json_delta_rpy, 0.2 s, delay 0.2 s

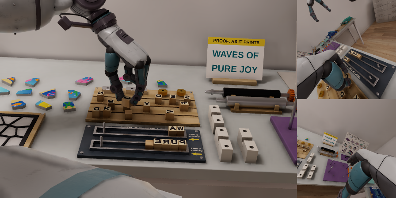R 774 -385 313, 0 0 -100, 100 0 0, 119, tips 21 -14 152, 30 130 154, 6 130 155. L 811 79 81, 2 0 -100, 0 100 0, 6, tips 21 -41 153, 24 -78 154, 9 -56 79. Camera 26 -273 502, 84 32 -45, 37 -93 5

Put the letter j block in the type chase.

{"right": {"position": {"x": 0.1, "y": 0.1, "z": 0.0}}, "left": {"position": {"x": -23.4, "y": -18.6, "z": -1.2}, "rotation": {"roll": 0.4, "pitch": 0.2, "yaw": -19.3}, "grip": 0.00}}
